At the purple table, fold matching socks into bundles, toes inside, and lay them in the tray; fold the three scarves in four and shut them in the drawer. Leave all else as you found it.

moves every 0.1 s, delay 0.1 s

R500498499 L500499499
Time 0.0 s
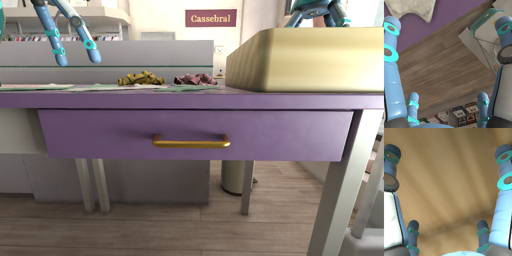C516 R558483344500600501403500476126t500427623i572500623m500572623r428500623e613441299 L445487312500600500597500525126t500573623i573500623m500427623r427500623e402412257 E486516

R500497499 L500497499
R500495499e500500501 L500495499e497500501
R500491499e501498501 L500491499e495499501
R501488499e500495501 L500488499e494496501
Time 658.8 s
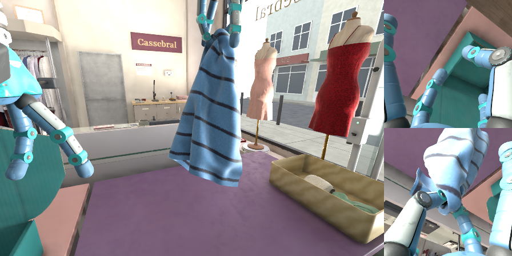C515 R510477338494598520403498477000t500495624i576500622m500508624r425500622e579448310 L450519288500600500517500401028t500531623i576500622m500490623r425500622e384479261 E485515

hold
hold
hold
hold
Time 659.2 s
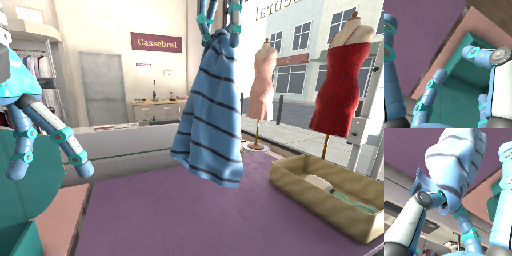C515 R510477338494598520403498477000t500495624i576500622m500508624r425500622e579448310 L450519288500600500517500401028t500531623i576500622m500490623r425500622e384479261 E485515

hold
hold
hold
hold
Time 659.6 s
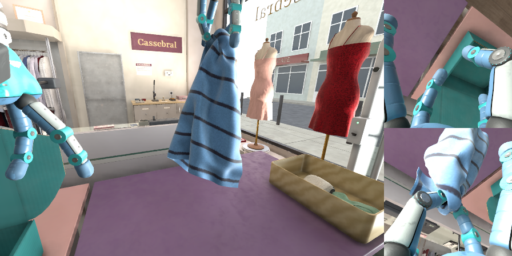C515 R510477338494598520403498477000t500495624i576500622m500508624r425500622e579448310 L450519288500600500517500401028t500531623i576500622m500490623r425500622e384479261 E485515

hold
hold
hold
hold
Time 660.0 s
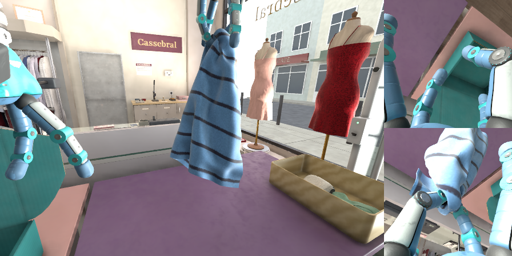C515 R510477338494598520403498477000t500495624i576500622m500508624r425500622e579448310 L450519288500600500517500401028t500531623i576500622m500490623r425500622e384479261 E485515

hold
hold
hold
hold
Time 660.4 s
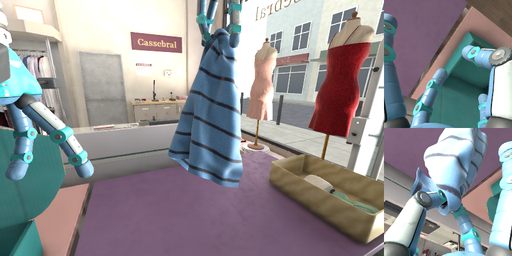C515 R510477338494598520403498477000t500495624i576500622m500508624r425500622e579448310 L450519288500600500517500401028t500531623i576500622m500490623r425500622e384479261 E485515

hold
hold
hold
hold
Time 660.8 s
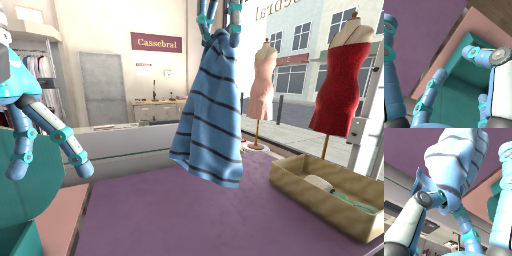C515 R510477338494598520403498477000t500495624i576500622m500508624r425500622e579448310 L450519288500600500517500401028t500531623i576500622m500490623r425500622e384479261 E485515

hold
hold
hold
hold
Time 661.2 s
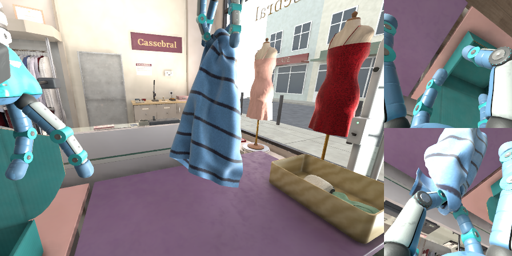C515 R510477338494598520403498477000t500495624i576500622m500508624r425500622e579448310 L450519288500600500517500401028t500531623i576500622m500490623r425500622e384479261 E485515

hold
hold
hold
hold
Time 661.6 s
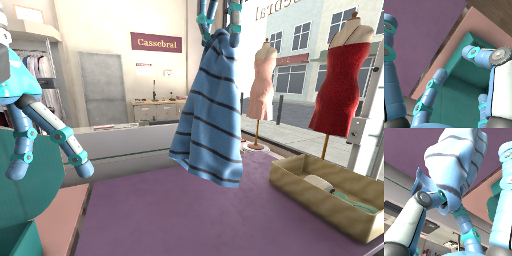C515 R510477338494598520403498477000t500495624i576500622m500508624r425500622e579448310 L450519288500600500517500401028t500531623i576500622m500490623r425500622e384479261 E485515

hold
hold
R501499499
R501504499e498514503 L500504499e500507500
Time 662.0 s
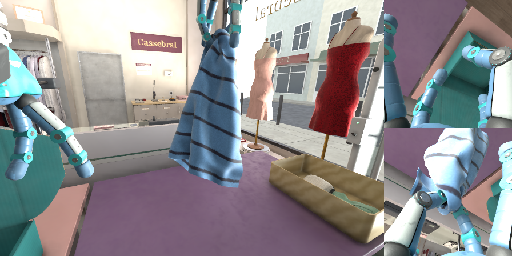C515 R510477338494598520403498477000t500495624i576500622m500508624r425500622e579448310 L450519288500600500517500401028t500531623i576500622m500490623r425500622e384479261 E485515

R500512499e495531506 L500512499e501517500
R500519499e494538506 L501519499e501523500
R500521499e494538505 L500521500e501524500
R500520499e494535504 L500520499e500524500
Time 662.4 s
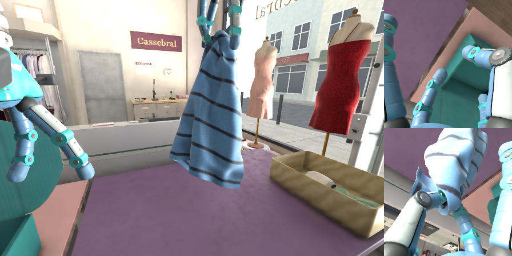C515 R510478338493598519403498477000t500495624i576500622m500508624r425500622e578452312 L450520288500600500517500401028t500531623i576500622m500490623r425500622e385479261 E485515

R500514499e494530503 L500514498e501520501
R501506499e494520502 L500506498e502512501
Re498508501
hold
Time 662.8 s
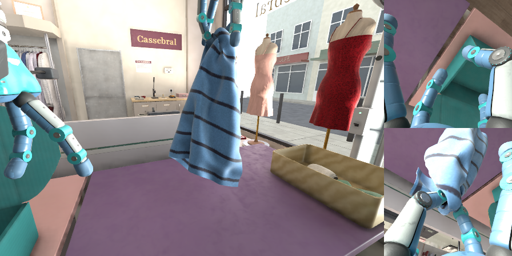C515 R510477338493598519403498477000t500495624i576500622m500508624r425500622e575458313 L450519288500600500517500401028t500531623i576500622m500490623r425500622e385480261 E485515

hold
hold
R500499499
R500500498500502500500
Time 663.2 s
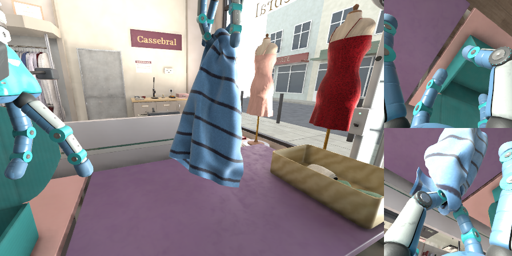C515 R510477338494598519403498477000t500495624i576500622m500508624r425500622e575459313 L450519288500600500517500401028t500531623i576500622m500490623r425500622e385481261 E485515

R499503496500507501500e503497499 L501499499
R498507495499511502500e504496499
R498508494498513502500e505493498
R498508494498514502500e504492498
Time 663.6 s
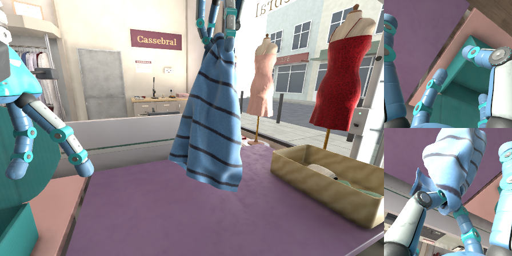C515 R509480336494598519401496489000t500495624i576500622m500508624r425500622e576458313 L450519288500600500517500401028t500531623i576500622m500490623r425500622e385481261 E485515

R498508495499514502500e503491498
R499508495499513502500e503491498
R499508494498513502500e505491497
R498508495498513502500e502493498
